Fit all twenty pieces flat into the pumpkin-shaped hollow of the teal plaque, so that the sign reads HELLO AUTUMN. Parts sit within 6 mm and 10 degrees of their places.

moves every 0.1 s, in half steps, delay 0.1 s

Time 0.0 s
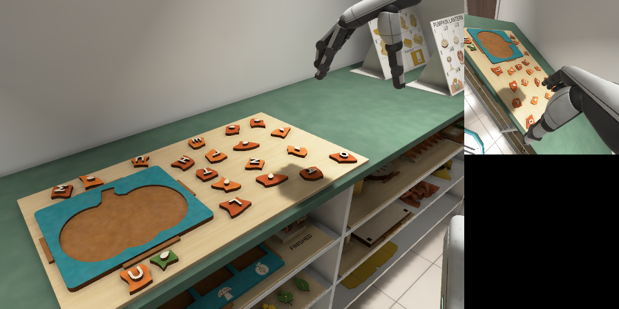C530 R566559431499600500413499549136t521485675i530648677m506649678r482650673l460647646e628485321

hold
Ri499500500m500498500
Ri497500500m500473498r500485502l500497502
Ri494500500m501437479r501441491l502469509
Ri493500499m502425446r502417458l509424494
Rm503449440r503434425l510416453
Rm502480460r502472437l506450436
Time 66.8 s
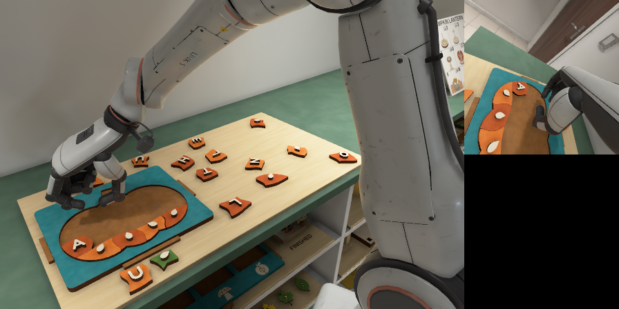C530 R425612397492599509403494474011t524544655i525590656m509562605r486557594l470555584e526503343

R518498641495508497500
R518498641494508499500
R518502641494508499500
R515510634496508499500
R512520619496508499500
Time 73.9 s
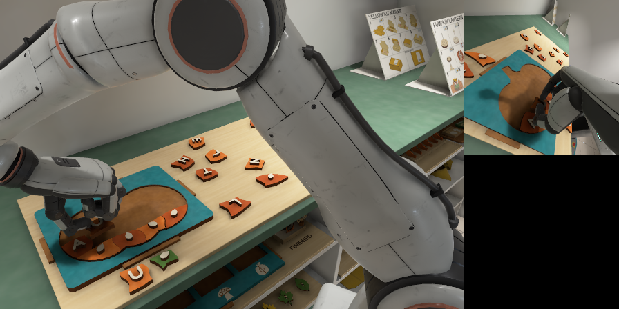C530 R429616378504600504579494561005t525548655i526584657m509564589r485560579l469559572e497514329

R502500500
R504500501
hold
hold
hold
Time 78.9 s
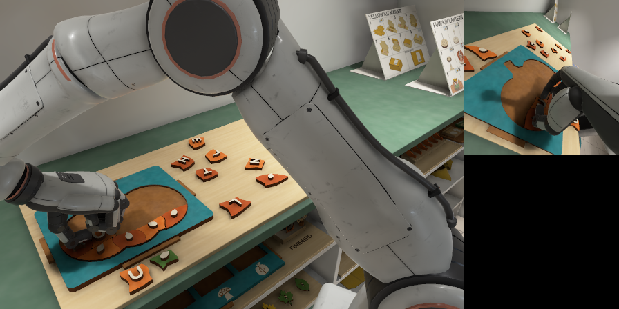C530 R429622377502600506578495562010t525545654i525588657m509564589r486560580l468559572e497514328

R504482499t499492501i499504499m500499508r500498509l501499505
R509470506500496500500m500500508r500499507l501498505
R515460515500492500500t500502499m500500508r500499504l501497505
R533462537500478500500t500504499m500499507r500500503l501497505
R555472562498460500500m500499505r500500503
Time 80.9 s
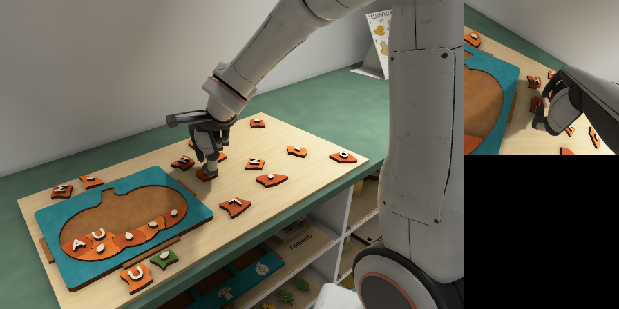C530 R479619435498600504464496593014t524541654i524592656m509562605r486557594l469556585e542496332

R502504500500500500500
hold
hold
hold
hold
hold
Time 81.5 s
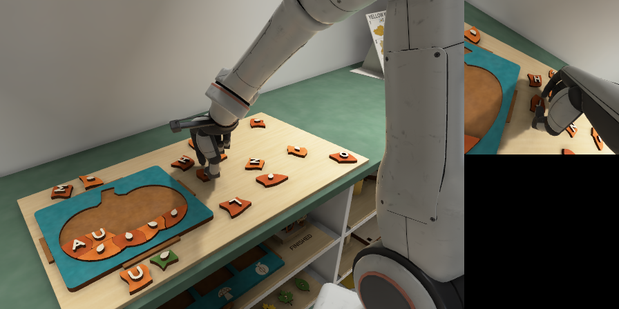C530 R479621436498600504464496593014t524541654i524592656m509562605r486557594l469556585e541497333

hold
R500504502
R499508504
R502510502
R502508500
hold
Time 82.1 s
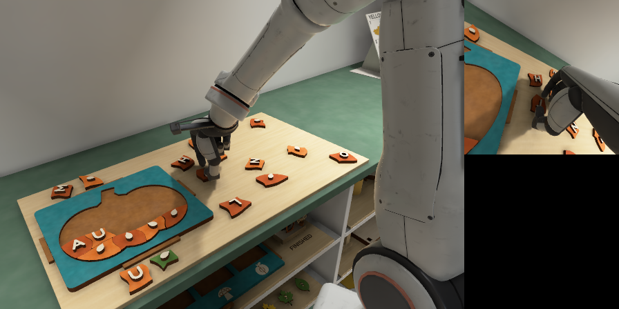C530 R479623437498600504464496593014t524541654i524592656m509562605r486557594l469556585e540497335

hold
hold
Rt500504500i500495500
hold
Rt500504500i501495500
Ri501495500
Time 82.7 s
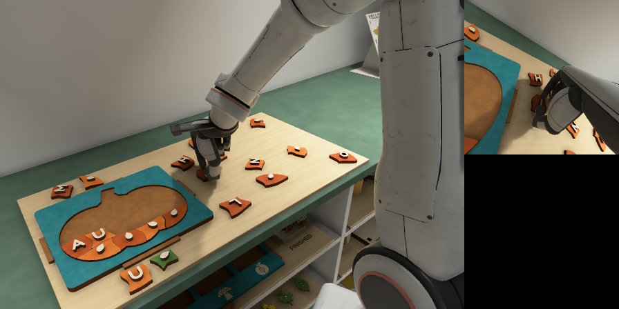C530 R479623437498600504464496593008t524545655i525588657m509562605r486557594l469556585e540497335

Rt500502500i501495500
Rt500502500i500495500
Rt500500499i500498499l501500499
Rt500503498i500497497m500500497r500500497l501500497
Rt501505497i501495496m500499495r500500496l501501496
Rm500500495r500500496l501501496
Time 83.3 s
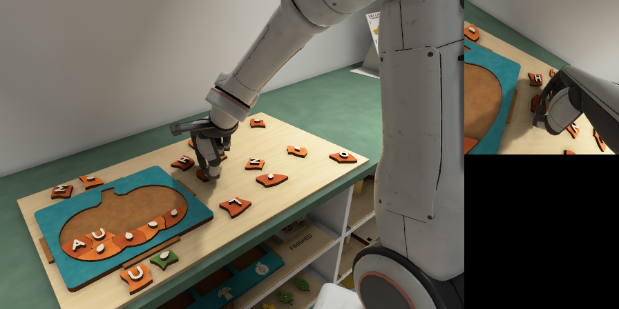C530 R479623437498600504464496593007t524545655i525585657m509562604r486557593l470556584e540497335

R500492498t501506498i501494498m500500495r500500496l501501496
R500480498t500505499i501496499m500500496r500500496l501501497
R500466498500502500500t500503499i500497499m500500496r500501496l500500497
R498454498500504500500m500501496r500501497l500501497
R493452494496512497500r499502498
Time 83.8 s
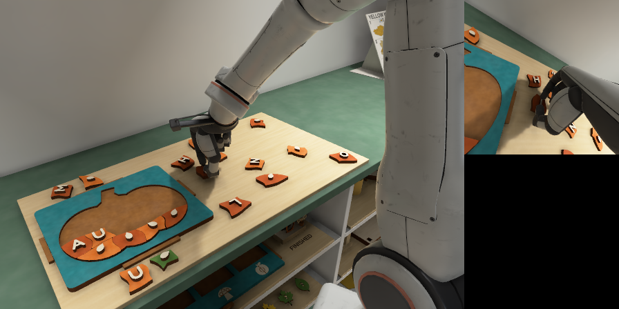C530 R479619436498600504464496593006t524545655i525585657m509561596r486557586l470557577e541496332

R488462489491526496500m500501499
R483476482486540497500t500504498i501496498r499501499
R479488475484552497500m500501499r500501498l500500499
R475496470492556498500t500505498i501495498m500501497r500501497l500501498
R474500468505556497500i501494498l500501498
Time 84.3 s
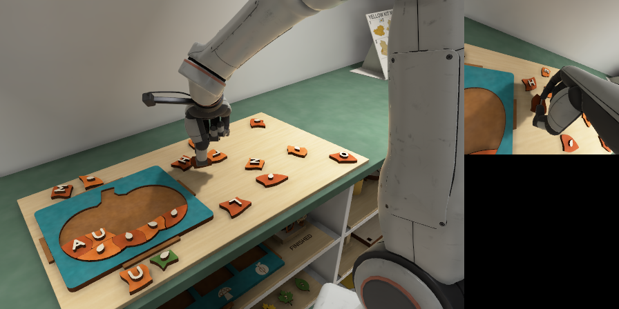C530 R475611431499600494498506600007t524545654i525585657m509563593r486559583l469558575e539496330

R474500466513556497500t501506498m500500497r500502498l500501498
R469498461515564495500i501494497r500502498
R466500456511574494500
R463502452505580495500
R461502449500582498500
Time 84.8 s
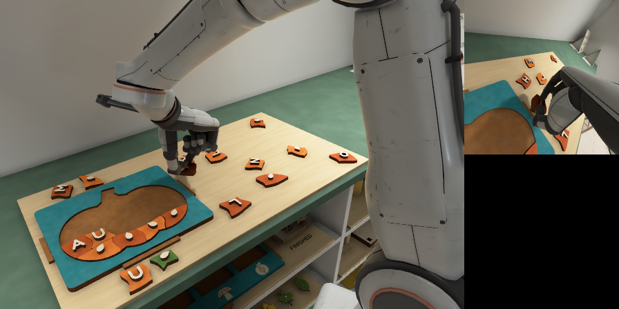C530 R468611422501600504550496587007t525545655i525585657m509564589r486561580l469560573e529499333

R460502447498584500500
R460502447496584499500
R458502446496584499500
R458502446498584500500
R456502446498584500500
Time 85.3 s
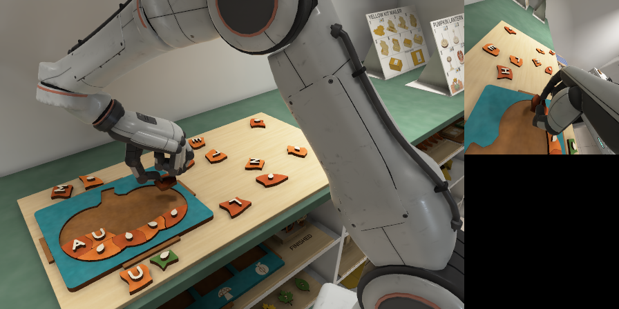C530 R457611408504600503596495526007t525545655i525585657m509564589r486561580l469560572e507511342

R456502446498584502500
R456502446498584502500
R456504446498584502500
R455510450497582504500
R459514453497576504500
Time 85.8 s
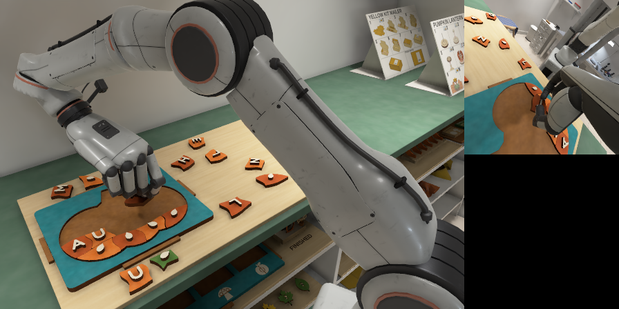C530 R444611392505600499582495443007t525545655i525585657m509564589r486561580l469560572e495526353

R467518463497560504500
R479522475497542504500
R490520488499522504500
R497514495499508504500
R500506498
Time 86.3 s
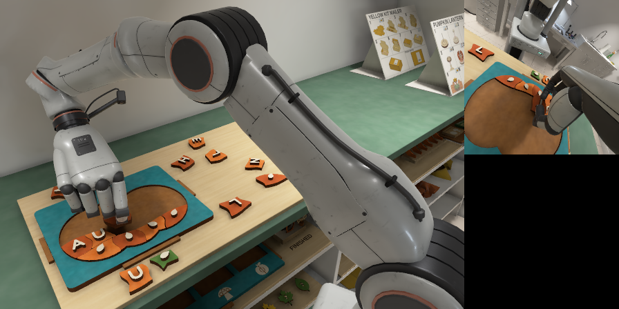C530 R436617384504600497553495415007t525545655i525585657m509564589r486561580l469560572e495527355

Rt500506498i501495498
R502500500t500504498i501497498
Rt500503499m500500502r500499502l501499502
Ri500497499m500499504r500499503l501499503
Rm500499504r500499503l501499503
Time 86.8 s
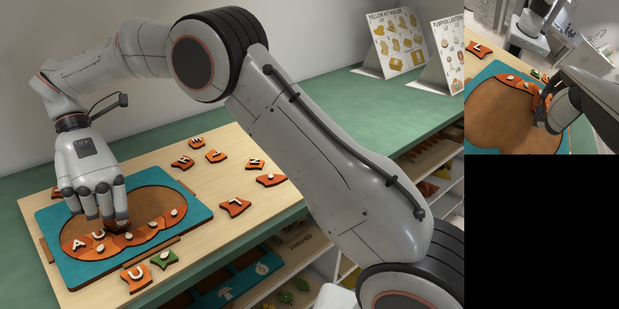C530 R436617384503600496552495415007t524545655i526585657m509563590r486561580l469559573e495527355

Rl501499502
hold
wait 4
R504500501
R506504501500498502500
R506508501
